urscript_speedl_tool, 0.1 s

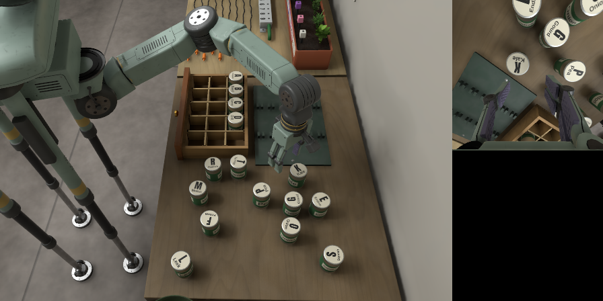R 138 817 552, -2 100 0, -80 -1 -60, 66. Base. Camera 930, -3 82 58, 100 3 0

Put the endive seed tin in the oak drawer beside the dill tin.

speedl(in_tool([0.279, 0.007, 0.001, 0.00, -0.04, -0.30]), a=5)
rq_move(116)
set_base([0.000, 0.000, 0.00])
